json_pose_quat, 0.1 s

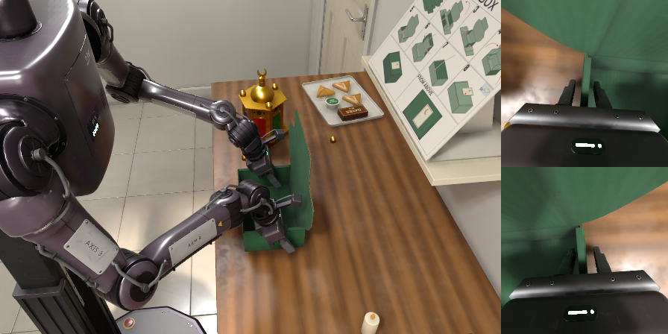R 508 34 886, 44 0 -90, 0 -100 0, 35. L 505 276 888, 46 -1 -89, 0 -100 1, 35. Base. Camera 382 -661 1796, 4 74 -67, 100 -8 -4
{"right": {"position": [0.508, 0.034, 0.886], "rotation": [0.000, 0.974, -0.002, 0.227], "gripper": 0.035}, "left": {"position": [0.505, 0.276, 0.888], "rotation": [0.003, 0.972, 0.000, 0.236], "gripper": 0.035}, "base": [0.000, 0.000, 0.000]}

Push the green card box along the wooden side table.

{"right": {"position": [0.505, 0.033, 0.919], "rotation": [-0.001, 0.973, -0.007, 0.231]}, "left": {"position": [0.501, 0.276, 0.923], "rotation": [0.004, 0.971, 0.001, 0.240]}}
